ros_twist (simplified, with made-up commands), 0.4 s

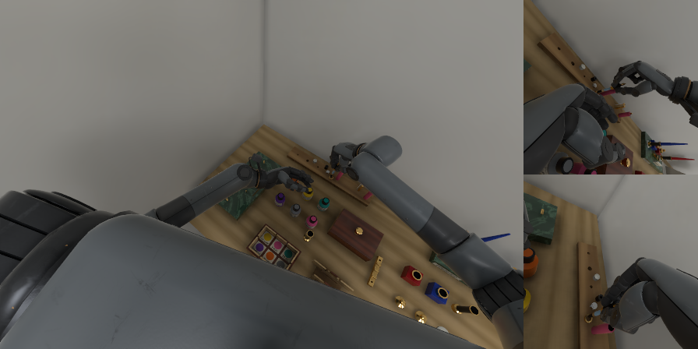R 577 -99 103, -3 -7 -100, 80 59 -7, 2, tips 17 37 123, 24 55 125, 6 56 124, -14 43 57. L 441 -10 143, -18 -98 -1, -86 15 49, 32, tips 17 -22 124, 26 -71 125, 6 -71 124, -13 -40 67. Base. Head 20 60. Camera 113 23 728, 47 17 -87, 34 -94 0

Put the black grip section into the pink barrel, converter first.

right_twist: {linear: {x: 0.001, y: 0.001, z: 0.018}, angular: {x: 0.00, y: 0.00, z: 0.00}}
right_gripper: {position: 0.000}
right_thumb: {thumb_x: 0.000, thumb_y: 0.000, thumb_z: 0.000}
right_index: {index_x: 0.000, index_y: 0.000, index_z: 0.000}
right_middle: {middle_x: 0.000, middle_y: 0.000, middle_z: 0.000}
right_ring: {ring_x: 0.000, ring_y: 0.000, ring_z: 0.000}
left_twist: {linear: {x: 0.000, y: 0.000, z: 0.000}, angular: {x: 0.00, y: 0.00, z: 0.00}}
left_gripper: {position: 0.032}
left_thumb: {thumb_x: 0.000, thumb_y: 0.000, thumb_z: 0.000}
left_index: {index_x: 0.000, index_y: 0.000, index_z: 0.000}
left_middle: {middle_x: 0.000, middle_y: 0.000, middle_z: 0.000}
left_ring: {ring_x: 0.000, ring_y: 0.000, ring_z: 0.000}
cmd_vel: {linear: {x: 0.000, y: 0.000}, angular: {z: 0.000}}
head: {pan: 0.00, tilt: 0.00}
